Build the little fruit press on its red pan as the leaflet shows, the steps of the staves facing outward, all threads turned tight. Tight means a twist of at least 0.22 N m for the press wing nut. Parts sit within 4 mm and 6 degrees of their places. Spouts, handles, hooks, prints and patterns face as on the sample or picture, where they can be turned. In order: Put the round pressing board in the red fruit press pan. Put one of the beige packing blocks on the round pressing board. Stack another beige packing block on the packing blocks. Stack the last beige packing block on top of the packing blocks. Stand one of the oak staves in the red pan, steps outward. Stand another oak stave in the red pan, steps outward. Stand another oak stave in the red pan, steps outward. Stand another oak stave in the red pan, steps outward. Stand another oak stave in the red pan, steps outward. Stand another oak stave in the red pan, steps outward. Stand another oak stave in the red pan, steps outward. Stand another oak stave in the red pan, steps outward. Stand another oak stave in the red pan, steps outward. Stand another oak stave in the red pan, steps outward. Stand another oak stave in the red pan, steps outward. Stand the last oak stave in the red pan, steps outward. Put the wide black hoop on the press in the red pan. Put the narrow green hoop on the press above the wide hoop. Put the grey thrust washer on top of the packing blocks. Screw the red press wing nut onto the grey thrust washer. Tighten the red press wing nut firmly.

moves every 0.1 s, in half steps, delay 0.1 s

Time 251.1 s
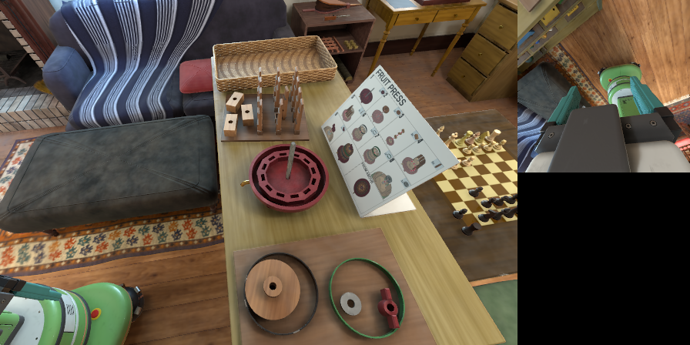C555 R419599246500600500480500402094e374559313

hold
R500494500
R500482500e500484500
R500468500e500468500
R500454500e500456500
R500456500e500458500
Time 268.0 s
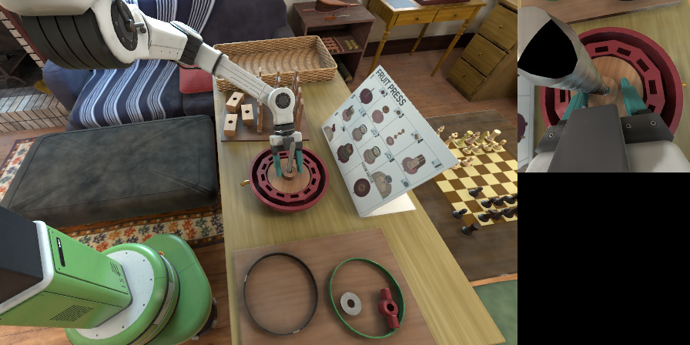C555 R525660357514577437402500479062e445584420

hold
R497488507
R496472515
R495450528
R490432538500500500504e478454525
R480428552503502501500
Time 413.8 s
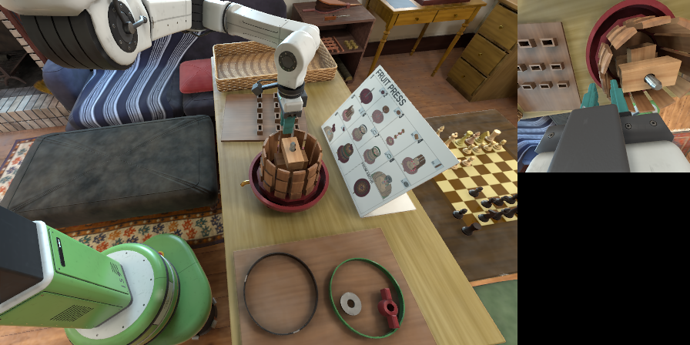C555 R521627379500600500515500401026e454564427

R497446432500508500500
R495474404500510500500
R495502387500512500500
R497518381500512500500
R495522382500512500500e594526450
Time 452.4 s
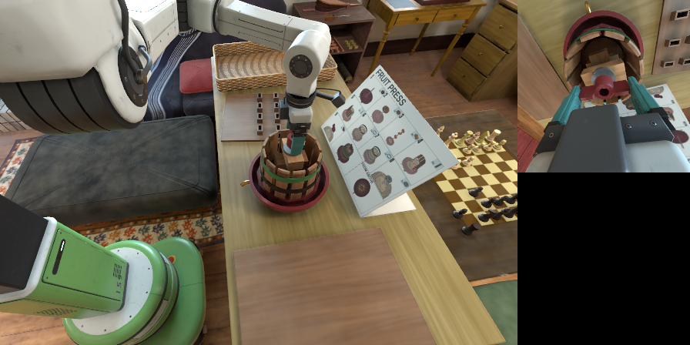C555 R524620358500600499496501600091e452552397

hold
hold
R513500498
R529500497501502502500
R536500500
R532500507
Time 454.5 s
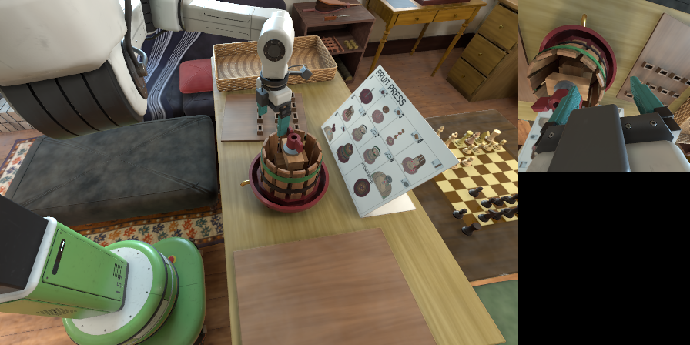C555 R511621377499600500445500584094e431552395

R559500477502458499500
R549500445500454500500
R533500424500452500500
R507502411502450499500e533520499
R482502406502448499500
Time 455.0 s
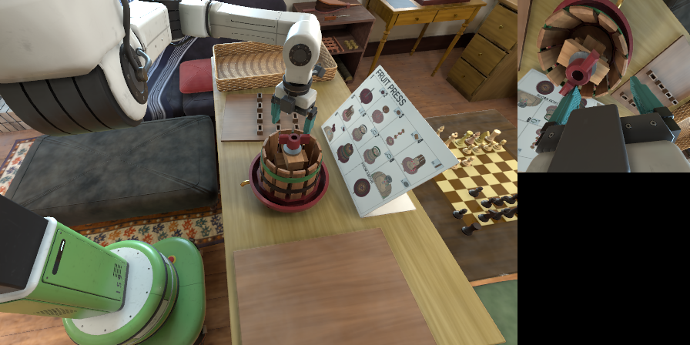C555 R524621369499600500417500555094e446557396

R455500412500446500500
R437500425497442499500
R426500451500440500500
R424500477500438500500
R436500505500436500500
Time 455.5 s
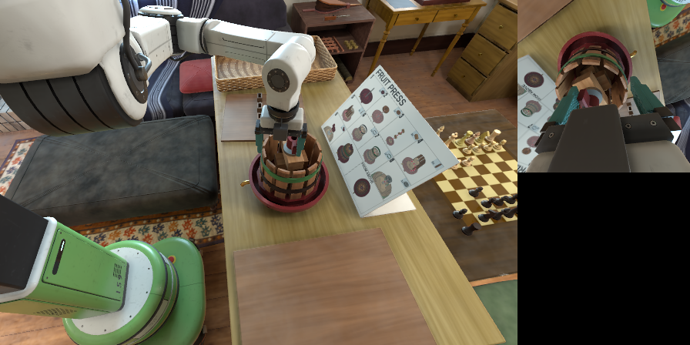C555 R512622349500600500400500508094e443565394

R455502526498436501500
R485502542498434501500
R514500546500432500500
R547500541500432500500
R572502528500432500500e567514510
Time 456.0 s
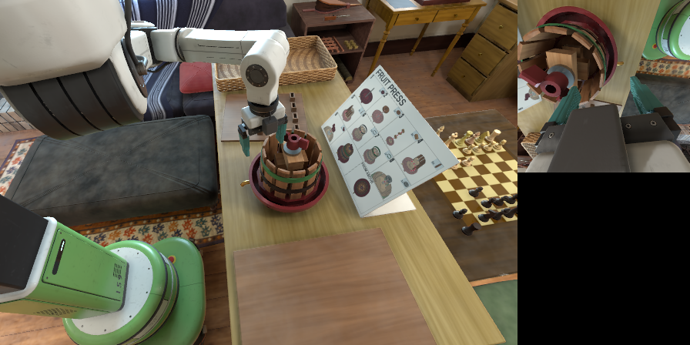C555 R504622355500600500413500450094e429570390

R591502506500432500500e594494521
R598500484503432501500e612496515
R594500457502432499500e616512500
R583502436502434499500e611504497
R557500425500434500500e594506492
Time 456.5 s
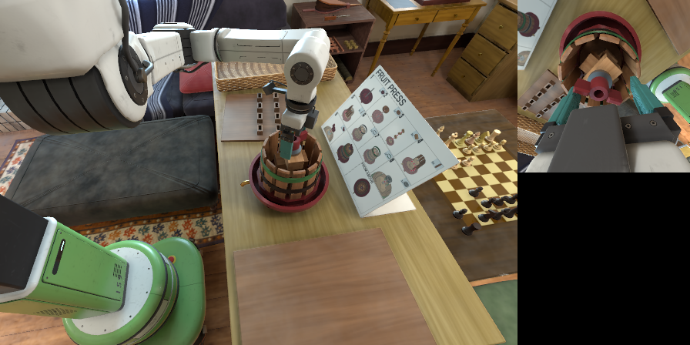C555 R526622354500600500459500409094e453572392

R534500421499434498500e573504489
R504500432501436497500e543502492
R480500446502438499500e520490501
R459500472500440500500e486488507
R451500499499440498500e454502507
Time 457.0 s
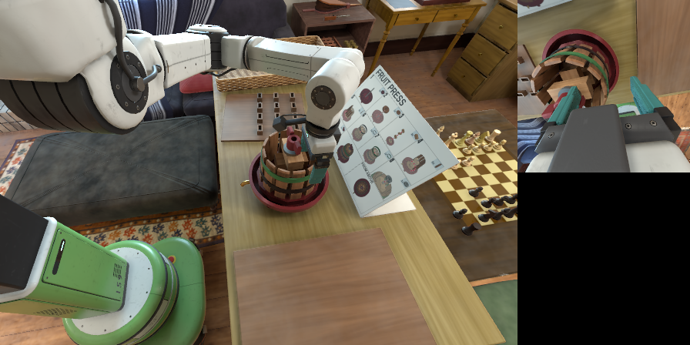C555 R532623337500600501517501401094e470572390

R452500533499442498500e428512505
R463502556498446501500e424506506
R483500577498448501500e432502503
R504500587500450500500e452500501
R531500585500454500500
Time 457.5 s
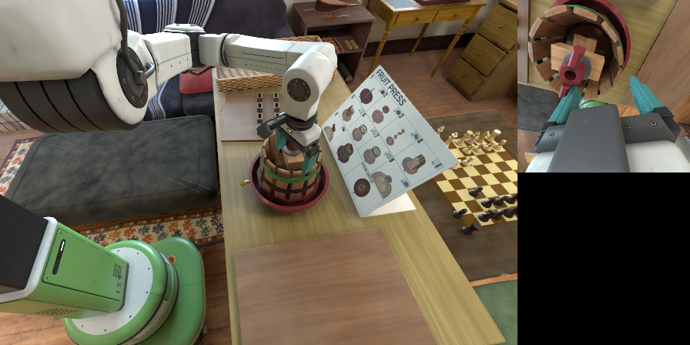C555 R523623346500600500563500423094e454572392

R556500575501458502500
R575502553501460502500
R582502529502462499500
R578500498502464499500e572502492
R567500474502466499500e571502488
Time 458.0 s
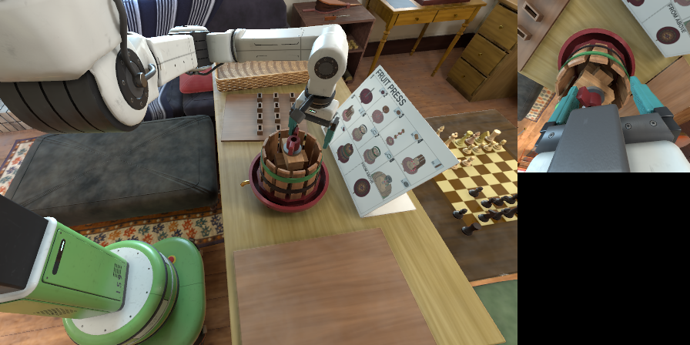C555 R538623362499600500588500453094e461573391

R545500452502468499500e558508485
R523500441501470497500e539512486
R491500441501472497500e515498497
R464500447500474500500e492492506
R441500470500474500500e463504506
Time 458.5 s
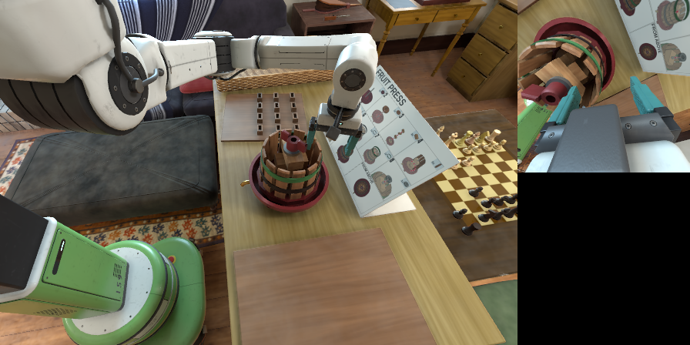C555 R547623351500600500598500481094e474574388

R432500493500476500500e443500512
R438502516498476501500e438482518
R451500528498478501500e442480515
R467500530500486500500
R476500521
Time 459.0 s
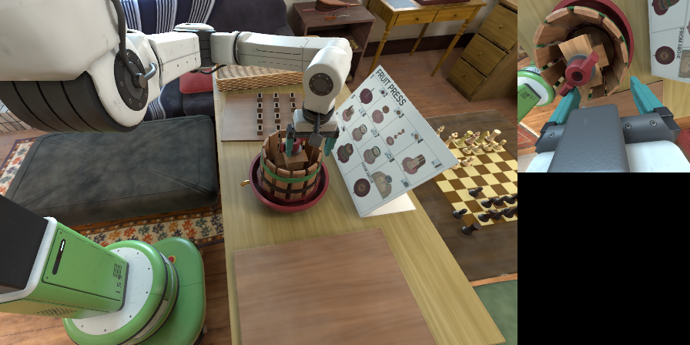C555 R532624350500600500600500503094e461571392

R473500506
R466500496
R475498502
R489498515
R496500527
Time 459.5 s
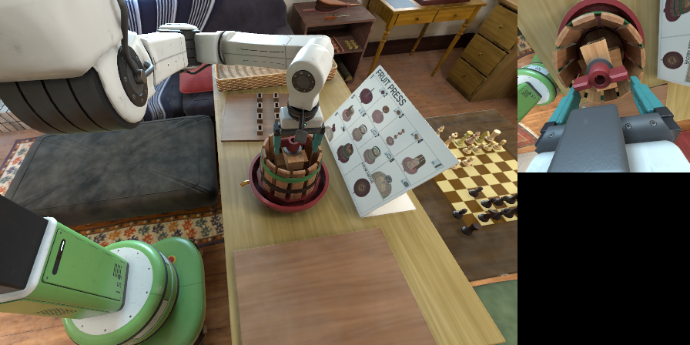C555 R525624353500600500600500505094e452572392

R499500530498500501480
R502500521
R501500509
hold
R503498501502500499500
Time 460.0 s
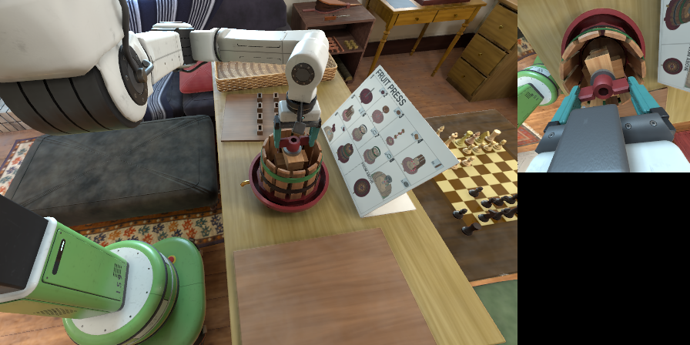C555 R525624358499600499600501505085e450571392

hold
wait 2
R503498501502532499500e503482508
R503498501502564499500
R503500501502576499500
R503500501502578499500
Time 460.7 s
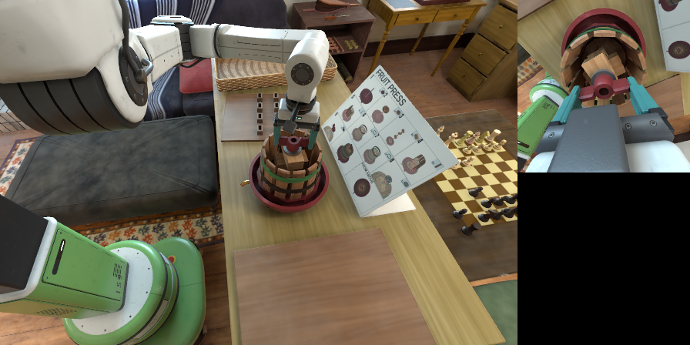C555 R524624358499600500597501476084e450568393

R503498501500578500500e507468510
R503498501500574500500
R504498499500556500500
R504498499500536500500
R504498499500526500500
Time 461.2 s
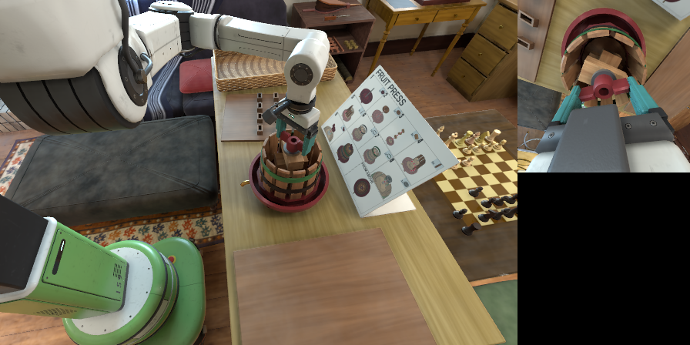C555 R524624358499600500567500426084e451562395

R504498499500524500500
R504498499500522500500
R504498499500522500500
R504498499500522500500
R504498499500522500500
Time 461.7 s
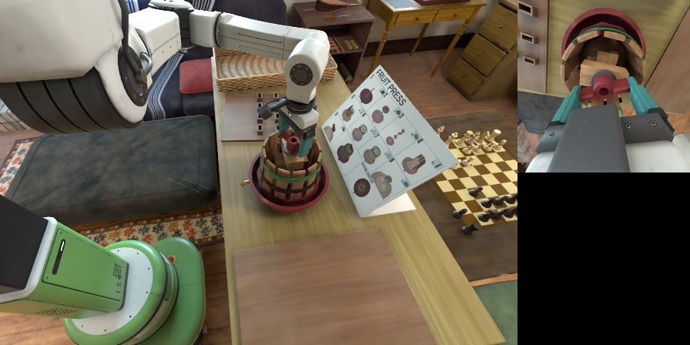C555 R524624358499600500551500414084e451561395

R504498499499522498500e507484503
R504498499499524498500
R504498499499524498500
R504498499499522498500
R504498499499522498500
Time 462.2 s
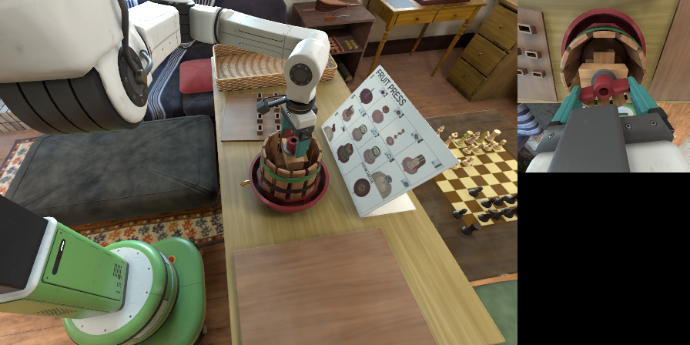C555 R524624358499600500532500405084e452558396

R504498499499522498500
R504498499499522498500
R506498498500524500500
R506498498500524500500
R506498498499522498500
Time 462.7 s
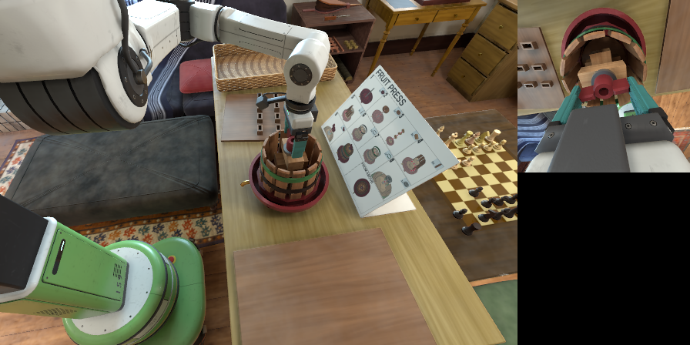C555 R524624358499600500513500401084e452557396

R500500500500498500500
hold
hold
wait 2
R502500499500504500500
R502500499500510500500
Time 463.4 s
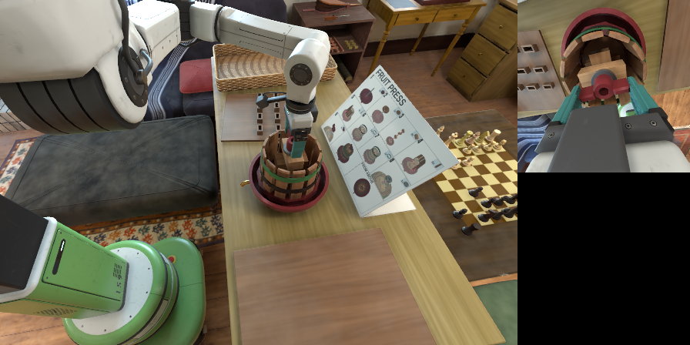C555 R524624358499600500511500401084e452556396

hold
hold
hold
R500500500500504500510
hold
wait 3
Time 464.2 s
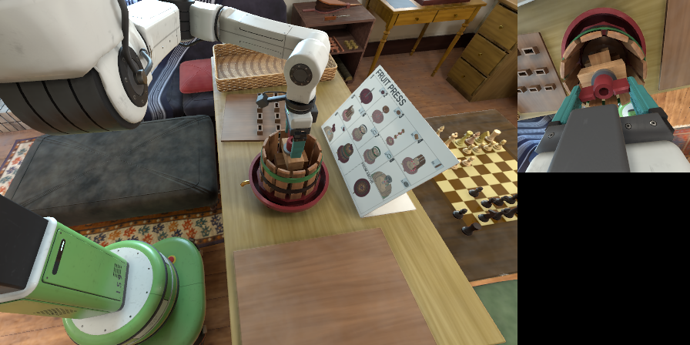C555 R524624358499600500508500400084e452556396

hold
hold
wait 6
R498500501
hold
hold
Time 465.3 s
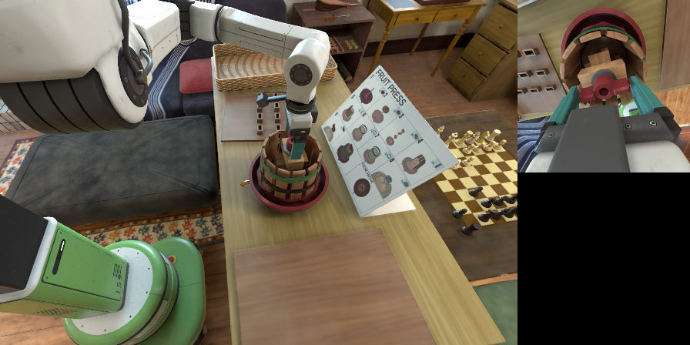C555 R524624358499600500507500400094e452556397

hold
R500488500
R500474500
R500454500
R498438497
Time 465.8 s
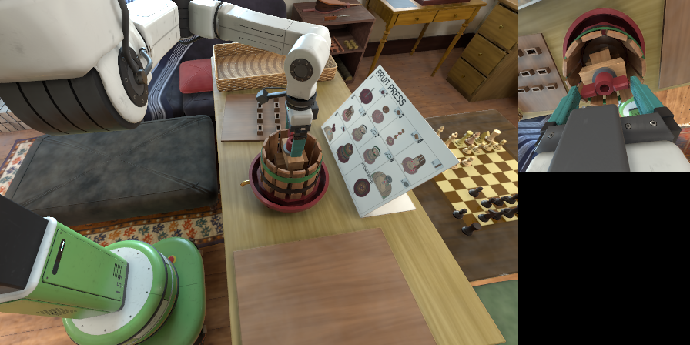C555 R524621359499600500507500400094e452555397

R488430489e495474503
R475432481e484494501
R462442473
R459454468
R466468475
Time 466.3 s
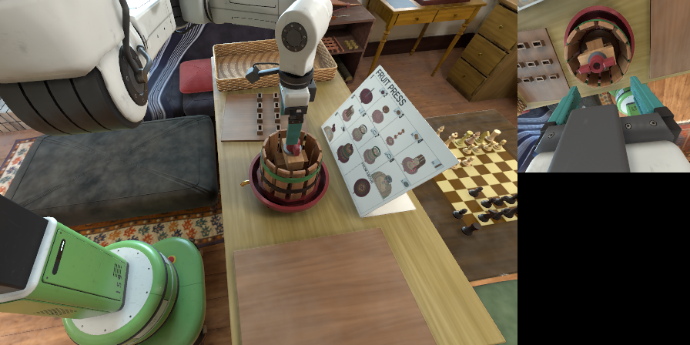C555 R518604354500600500507501400094e449550397

R476482483
R490492492
hold
hold
hold
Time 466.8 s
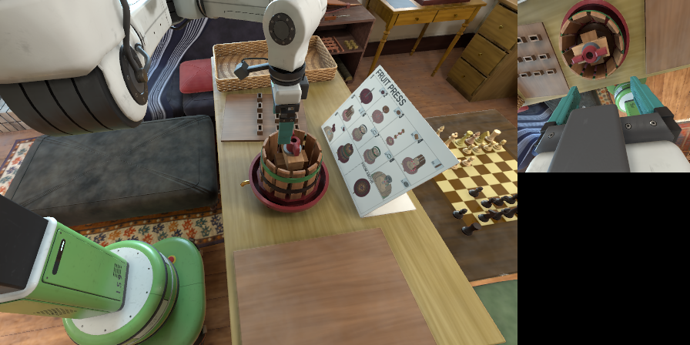C555 R514601351499600500507500400094e447548398

hold
hold
hold
hold
hold
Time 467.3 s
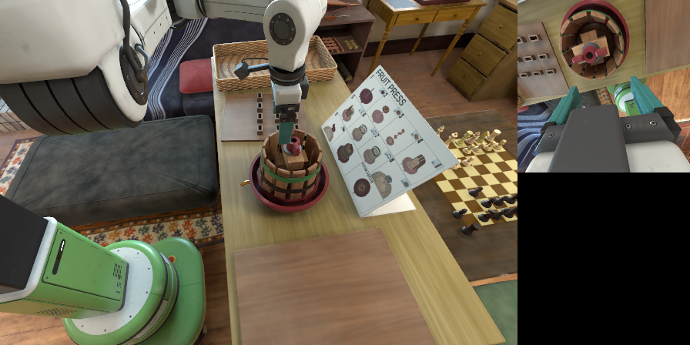C555 R514601351499600500507500400094e447548398

hold
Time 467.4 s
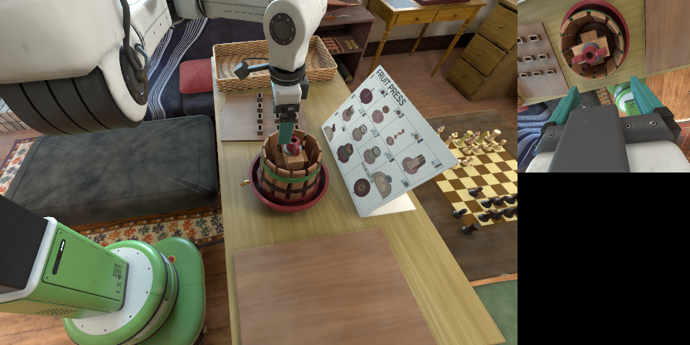C555 R514601351499600500507500400094e447548398

hold
R499498498
hold
hold
R500500500
done
